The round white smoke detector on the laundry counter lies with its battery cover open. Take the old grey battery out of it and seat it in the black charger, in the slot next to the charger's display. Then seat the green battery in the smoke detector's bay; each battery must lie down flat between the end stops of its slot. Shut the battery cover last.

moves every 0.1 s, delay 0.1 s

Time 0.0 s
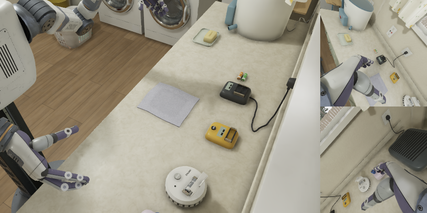C547 R455630332580542542526539412096t515488623i521606624m504606625r487607622l472604602e360633278 L496623486534547419424464446096t515512623i521394624m504394625r487393622l472396602e412658526

hold
B500505496
B500518486
B500532475
B499540469
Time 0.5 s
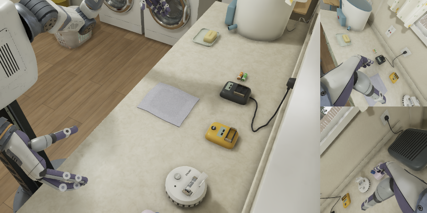C547 R454630333582542540523539411096t515488623i521606624m504606625r487607622l472604602e358633284 L501622486532548418422464449096t515512623i521394624m504394625r487393622l472396602e420658530

B498537472
B499523483
hold
hold
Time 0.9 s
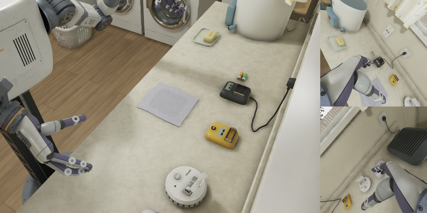C547 R457630340584543534518539409096t515488623i521606624m504606625r487607622l472604602e356633294 L512624490526547416419463454096t515512623i521394624m504394625r487393622l472396602e432658536

hold
hold
hold
hold
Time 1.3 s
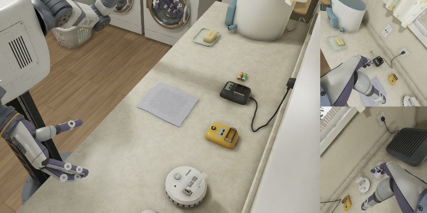C547 R456630339584542535518539410096t515488623i521606624m504606625r487607622l472604602e356633293 L510623488527547416419463453096t515512623i521394624m504394625r487393622l472396602e431658535

hold
hold
hold
hold
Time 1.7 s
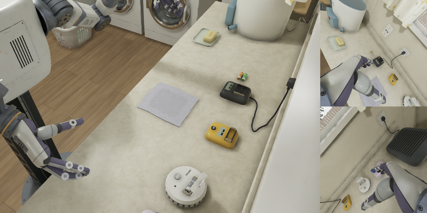C547 R455630338584542535518539410096t515488623i521606624m504606625r487607622l472604602e356633293 L510623488527547416419464453096t515512623i521394624m504394625r487393622l472396602e431658535

hold
Lm500501500
Li498500500m500515500r500508501l500501501
Li496500500m500547485r500538496l502520507
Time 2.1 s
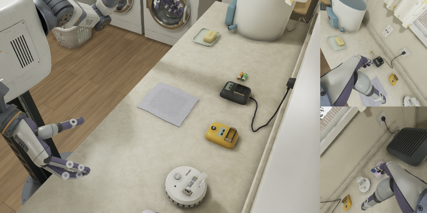C547 R456630338584542535518539410096t515488623i521606624m504606625r487607622l472604602e356633293 L510623488527547416419464453096t515512623i520394624m504404625r487399622l472397603e431658536

Li495500500m501555465r502563471l505552498
Lm502541453r502553450l507562471
Li498500500m502517465r502526452l505541452
Lr501504473l502513464
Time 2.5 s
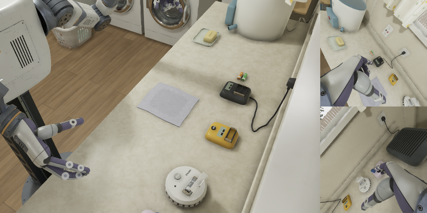C547 R456630338584542535518539410096t515488623i521606624m504606625r487607622l472604602e356633293 L510623488527547416419464453072t515512623i516396624m506455580r489460576l479462578e431658536

Lm501501495l500500483
hold
Rt505503501i500503499 Lr500500499l500499497
Rt534524502i501513494m500508499r500503499 Lr500500499l501500498
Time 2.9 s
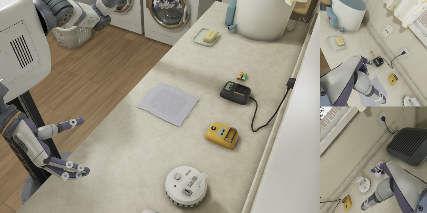C547 R456630338584542535518539410096t516489623i521606624m504606625r487607622l472604602e356633293 L510623488527547416419464453072t515512623i515394624m507456575r490460567l478461561e431658536

Rt557554489i503522488m500522494r499512496l498504497 Ll501500499
Rt552580469i505531477m500535486r497525488l494507495
Rt515588454i504525479m500532484r496527484l491513489
Rt485566462m501521486r497519486l491516486
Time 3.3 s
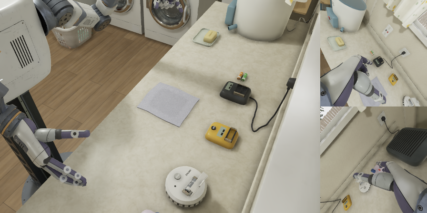C547 R456630338584542535518539410055t580568595i525635606m504641613r485630611l467609599e356633293 L510623488527547416419464453072t515512623i515394624m507456575r490460566l479461560e431658536

Ri501506493m501512489r498510492l494511489
Rt487510496i499500500m500505495l497505494
Rt496494506i494479516m499482512r500493506
Rt494479512i491447526m499428519r502453519l501480512
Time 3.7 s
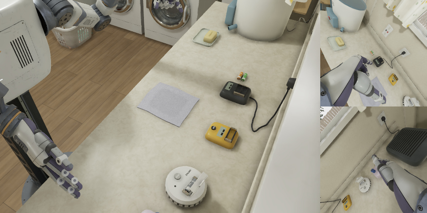C547 R456630338584542535518539410025t558600578i524633608m504648608r483639605l462618591e356633293 L510623488527547416419464453072t515512623i515394624m507456575r490460566l479461560e431658536

Rt484466511i493423519m501399486r505412499l509441508
Rt472458501i498433505m503420456r506415461l515424479
Rt471462494m502464455r505450450l512446458
Rt481477494i501486497m501493478r502487467l508480465
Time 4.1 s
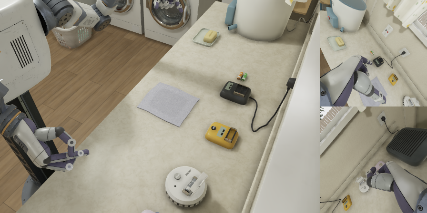C547 R456630338584542535518539410000t532556585i517552626m506545581r489541581l475540577e356633293 L510623488527547416419464453072t515512623i515394624m507456575r490460566l479461560e431658536

Rt491489497i500493498m500499493l503498486
Rt497498498i500495499r500500494l501500494
Rt498498499i500498499r500500495
Rt499499498 Le507506494
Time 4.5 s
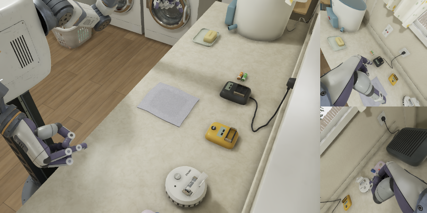C547 R456630338584542535518539410000t523545582i517548624m506544575r490540567l477538561e356633293 L510623488527547416419464453072t515512623i515394624m507456575r490460566l479461560e431658536

Rt499499498 Le512510490
Rt499500499 Le514511488
Rt499501499i500502501e498494498
Ri500502501e496484496
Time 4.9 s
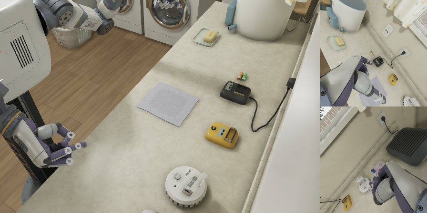C547 R456630338584542535518539410000t522543581i518546624m506544575r490540566l477538560e356632293 L510623488527547416419464453072t515512623i515394624m507456575r490460566l479461560e435662532

Re494478495
Re493476495 Le502501498
Re494476496 Lt500498501i500502501
R499502502502498503500 L502504498499499501500t500488501i500511501
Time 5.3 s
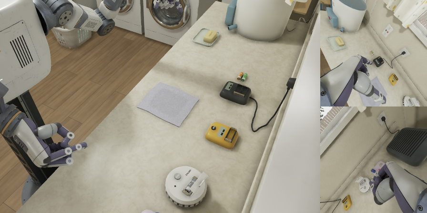C547 R456630338584542535518539410000t521544580i518547624m506544575r490540566l477538560e354623291 L510623488527547416419464453072t515512623i515395624m507456575r490460566l479461560e436662531

R499505505506495506500e495490498 L503508496499497503500i500512501e494498504
R497512510512491513500 L506516491497494506500t500487501i500512498e492498505
R495518515518487519500 L510524487496491509500i500512489
R493520519523483524500 L512531483495489512500t500497498i500512485
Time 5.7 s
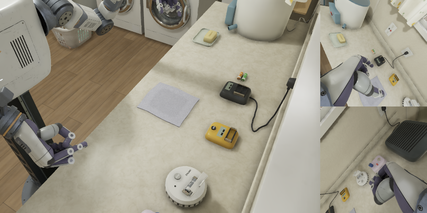C547 R454635343572548550520555419000t521544580i518547624m506544575r490540566l477538560e352621291 L513628485530546417426456449048t515497625i516413622m507456575r490460566l479461560e433662532

R492520521527481525500 L513534480496489513500t500494493i499504492
R491515522529481525500 L512534477496490512500t500490485i500502494
R489511523530481523500 L510532476497491511500t501487492i500504500m500500499l500500499
R487506523531482523500 L508531475498493511500t499503501i500501498
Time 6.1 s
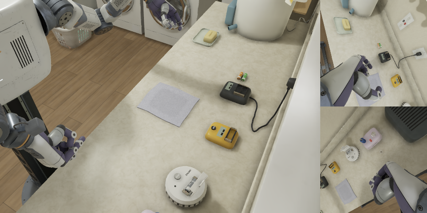C547 R449641353540540582513586451000t521544580i518547624m506544575r490540566l477538560e355624291 L517642476533547418442442443033t516486614i515420611m507456575r490460566l479461560e434662532

R487503522532483522500 L507530473499494511500t500501500i500500499
R488498520533484521500 L506529472500495511500t499498495i500501499
R488495518534485520500 L506528471501495510500t501483494i502513498m500500498r500500498l500499499
R489490514534486520500 L505526470501496509500t500499495i500500499m499500500r500500501l500500501
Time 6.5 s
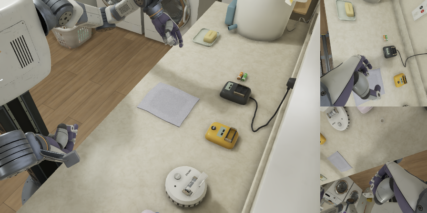C547 R443639361512506599492600495000t521544580i518547624m506544575r490540566l477538560e362632294 L520654465532552421456434439027t515482612i516424610m507456574r490460566l479461559e440658533

R491488512535488520500 L504525468501498509500t500497500i501504498m500501500r500500499l500499500
R493485509536489520500 L504523466502499508500t500507497i499493500m500500501r500500501l500500501e528485495
R495484506537491519500 L503522465503499507500m500500501
R499482502537493519500 L502521464503500506500i499495501
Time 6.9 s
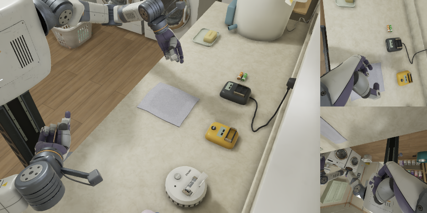C547 R440631365502453588461581544000t521544580i518547624m506544575r490540566l477538560e367643298 L521665450528558424466431436031t516484609i516422609m506456574r490460566l478461560e451652531

R501483498537494520500e505528514 L501520464504500506500
R504483495537495520500 L501518463504501506500
R507484492536496520500 L501517463505501505500
R510486489536497521500 L500516462505502504500
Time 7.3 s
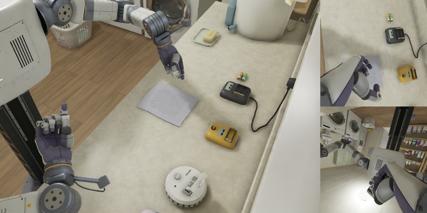C547 R442623362513422561442544569000t521544580i518547624m506544575r490540566l477538560e368654304 L522671437524564426470433432032t516485608i515421610m506456574r490460566l478461560e465646525

R512488486536498522500 L499515460506503502500
R515492483536499523500 L499513459506504501500
R517495482535500523500e487527517 L498511459506504500500e521517456
R519500481535501524500e485525517 L498509458506504499500e520513456
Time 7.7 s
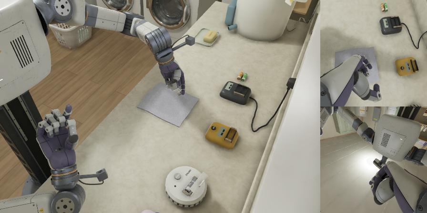C547 R449619354539410518436488576000t521544580i518547624m506544575r490540566l477538560e365666312 L521677421519570431468438428032t516485608i515420610m506456574r490460566l478461560e474655508

R520504480534501525500 L498507458507504498500
R521509479534501526500 L497505458507504497500
R521513479533501526500 L497504458507504496500
R520518480532501527500 L497502458507504495500
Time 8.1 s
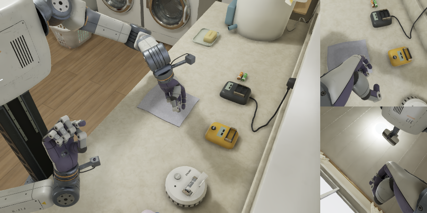C547 R458623344567429479451435558000t521544580i518547624m506544575r490540566l477538560e358676320 L520680405518576437462446425032t516485608i515420610m506456574r490460566l478461560e480659489

R520522481532500528500e480522525 L497501457508505493500
R520527484532500528500e481522528 L496499457508505492500
R519530485532500528500e484523533 L495498458507505491500
R516534488531499528500e486522535 L495496459506505489500
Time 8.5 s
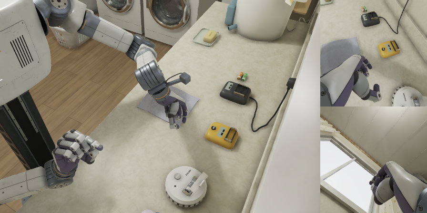C547 R467635335586474456482404521000t521544580i518547624m506544575r490540566l477538560e351685331 L518680388522580444452459423032t516485608i515420610m506456574r490460566l478461560e483660471

R514536492530498527500e489521539 L495495460506505488500
R510536496528497526500e492518538 L495493462506504488500
R507535499526497524500e496512527 L494493465505504488500
R506535501525496523500e500503506 L494493466505504488500
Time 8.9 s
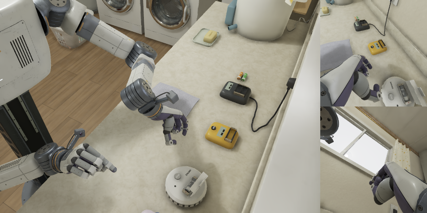C547 R472651333588523459517403482000t521544580i518547624m506544575r490540566l477538560e348692344 L517677373532580449442474423032t516485608i515420610m506456574r490460566l478461560e484658456

R505538503527495524500 L493491465505503486500
R506541506528494525500 L493490463504503485500
R510542511524494522500 L494493464504503485500
R517538515517496516500 L497499469503502487500
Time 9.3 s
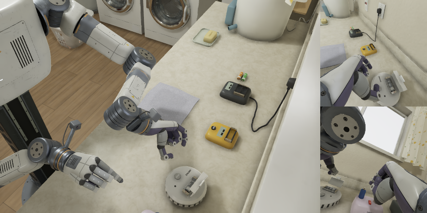C547 R475671337576563482548427451000t521544580i518547624m506544575r490540566l477538560e350689338 L514673357547574452434493425032t516485608i515420610m506456574r490460566l478461560e482655442

R525533518509498508500 L504510478502501491500
R528526517504499503500e522506519 L508518487
R523519514 L509518494
R515511509 L506512497
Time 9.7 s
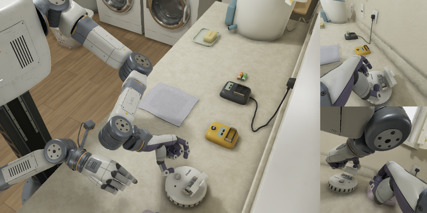C547 R484680343573567487552433447000t521544580i518547624m506544575r490540566l477538560e358691344 L517679352551572453434498425032t516485608i515420610m506456574r490460566l478461560e480656437

R507505504 L502506498
L500502499
hold
hold
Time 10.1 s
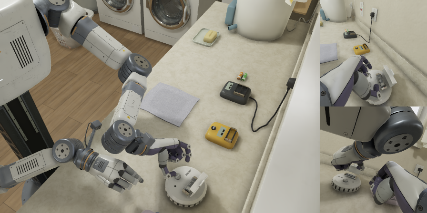C547 R486681343573567487552433448000t521544580i518547624m506544575r490540566l477538560e360691345 L517680352551572453434497425032t516485608i515420610m506456574r490460566l478461560e479656436

R501500500
R508502500
R517505501 L500500499
R529508502e526493498 L501501499501500501500
R538510502e533490498 L502501499
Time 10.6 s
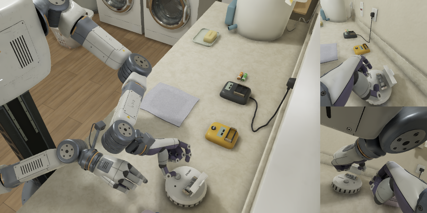C547 R492683344573567487552433447000t521544580i518547624m506544575r490540566l477538560e365690345 L517680352550572453434498425032t516485608i515420610m506456574r490460566l478461560e479656436

R543510501e537490503 L502501499501500502500
R541512502 L502501499501500502500
R534512502 L501500499502500502500
R526512502 L501500499
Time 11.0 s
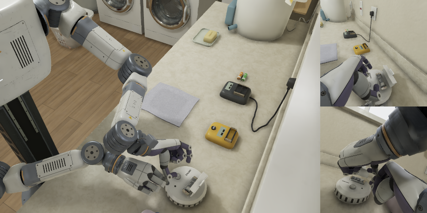C547 R508688344573567487552433448000t521544580i518547624m506544575r490540566l477538560e379686348 L519680352549574454434497425031t517484608i515420610m506456574r490460566l478461560e479655435

R515510501 L499502498502500502500
R507508501i499502501 L498503498t496505501
R503508501i499503501 L497502497502501502500t494507501
R502510501 L498501498t494508501
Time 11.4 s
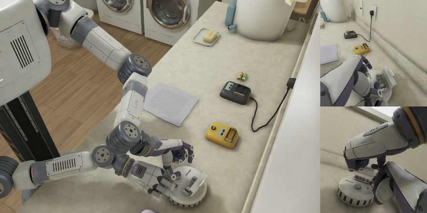C547 R511692344574566487552432448000t521544580i517547624m506544575r490540566l477538560e381686350 L519681351547577456435497424029t518483609i515420610m506456574r490460566l478461560e479655434

R501511501 L499501498501501501500t494508500
R500513500 L499502498501501501500
R499514500 L499502499502501501500t496505499
R499515500 L499501499t497503499
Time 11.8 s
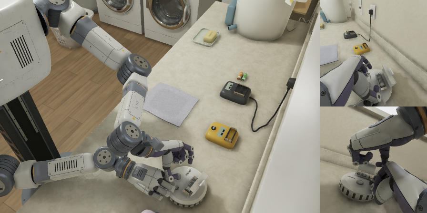C547 R511695345574566487551432448000t521544580i517551625m506544575r490540566l477538560e381687351 L519681351545578457434497425035t514488609i515420610m506456574r490460566l478461560e479654433

R500515499 Lt498501499
hold
Ri500496499 Lt500499500
Ri500495499 Lt501499500
Ri501494498 Lt501498500
Ri501491497 Lt501498500
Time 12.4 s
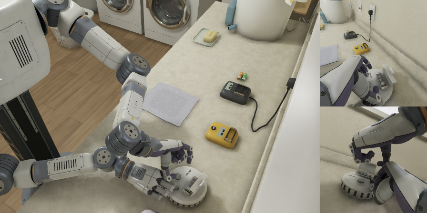C547 R511695345575565487551431448000t521544580i516554626m506544575r490540566l477538560e381687352 L518681351545578457434498425034t514487608i515420610m506456574r490460566l478461560e479654433

Ri502490497 Lt502498500
Ri502488496 L505503498
R501514497 L505504498
hold
Ri502488496 L503503498
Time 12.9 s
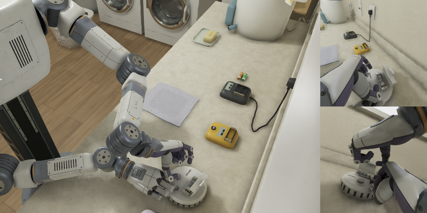C547 R511695345575565487551431448000t521544580i517553626m506544575r490540566l477538560e381687352 L519681351545578458434498425032t515486608i515420610m506456574r490460566l478461560e479654433

Ri502487496
hold
Ri502487495
L504502498502500502500
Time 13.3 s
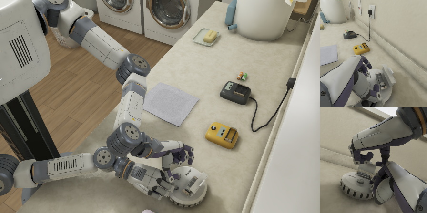C547 R511695345575565487551431448000t521544580i517551625m506544575r490540566l477538560e381687352 L519682350545578457434498425032t516486608i515420610m506456574r490460566l478461560e479654433

Ri502487495 L505503497504500505500
L507505495507499508500
L509507493510499511500
L510509492512499513500
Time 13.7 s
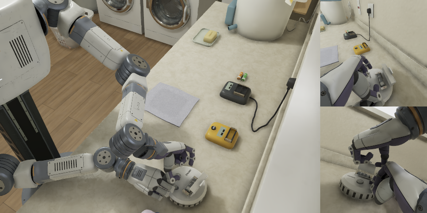C547 R511695345575565487551431448000t521544580i518550625m506544575r490540566l477538560e381687352 L520683350540584463435498424032t516486608i515420610m506456574r490460566l478461560e478651428

Ri501488495 L510508491513500513500
L510509492513500513500
Ri502488495 L510509492512500513500e489473468
Ri502488495 L509510493509500510500e490475471
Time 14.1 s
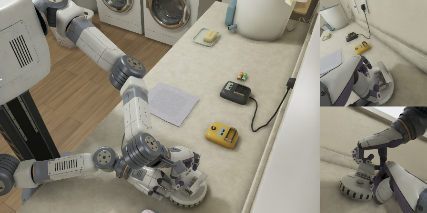C547 R511695345575565487551431448000t521544580i517549625m506544575r490540566l477538560e381687352 L523686347523595479435500424032t516486608i515420610m506456574r490460566l478461560e474643416

L508510493506500506500e489479476
L507511495503500503500
Ri502487495 L507509496
Ri502486495 L505509498
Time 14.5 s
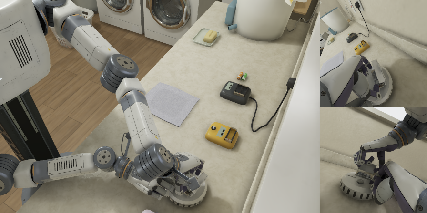C547 R511695345575565487551431448000t521544580i517551626m506544575r490540566l477538560e381687352 L525690345516598487435500424032t516486608i515420610m506456574r490460566l478461560e470637408

L503510499e499499497
Ri503485494 L502511499e500498498
Ri503483493 L503510499e500497497
Ri503483493 L502507499
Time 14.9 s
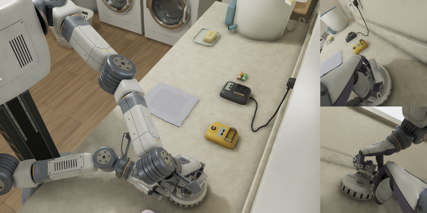C547 R511695345575565487551431448000t521544580i518551626m506544575r490540566l477538560e381687352 L525693345516598487435500424032t516486608i515420610m506456574r490460566l478461560e469637408

L502505499
Ri501482492
hold
Ri503481492 Lt500497499i500502498
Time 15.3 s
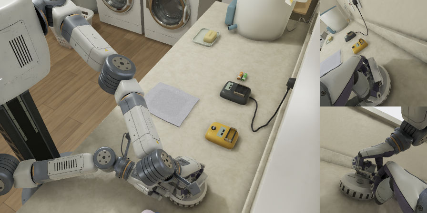C547 R511695345575565487551431448000t521544580i518551626m506544575r490540566l477538560e381687352 L525694345516598486435500424033t516486608i515421610m506456574r490460566l478461560e469637408

Lt501495498i501505498
Ri504480491
Ri504482492 Lt500495499i500501499
Ri504482492 Lt500498499i500502499
Ri505481491 Lt501489498i502511497m500500498r500500498l501500498
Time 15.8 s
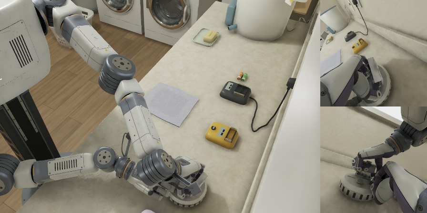C547 R511695345575565487551431448000t521544580i517549625m506544575r490540566l477538560e381687352 L525694345516598487435500424028t516482607i516423608m506456574r490460566l478461560e469637408

Lt501482495i503519493m500500497r500500497
Lt502477493i504523491m500500497l501500497
Ri505480491 Li504523490m500500497r500500497
Lt502477492m500500497r500500497l501500497
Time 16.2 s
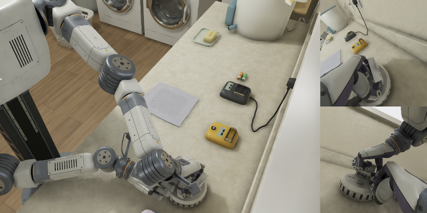C547 R511695345575565487551431448000t521544580i517550625m506544575r490540566l477538560e381687352 L525694345516598486435500424027t516482607i516423608m506456571r490460563l479461557e469637408

Lm500500497r500500497
Ri505479490 Lm500500497r500500497l500500498
Lm500500497r500500497l500500498
hold
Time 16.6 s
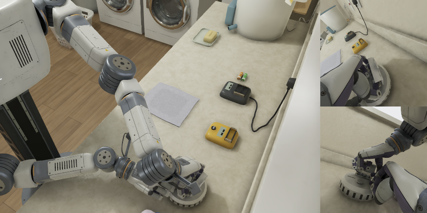C547 R511695345575565487551431448000t521544580i517549625m506544575r490540566l477538560e381686352 L525694345516598486435500424027t517481608i516423608m506456567r490460559l479461554e469637408

Lm500500497r500499498l500499498
L503500499
L503498499e502494499
Ri505479490 L502495499m500499498r499499499l500499499e504492499
L502492499e505492501
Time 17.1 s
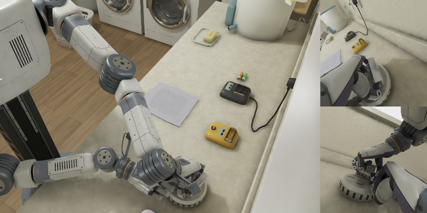C547 R512695345575565487551431448000t521544580i517549625m506544575r490540566l477538560e381686352 L525694345516598486435500424027t517482608i516423608m506456564r490459558l479460552e470635408

L501490499e506492502
Ri506479490 L500490500t501477490r500499499l500499499
L499491502
Ri506479489 L498493503
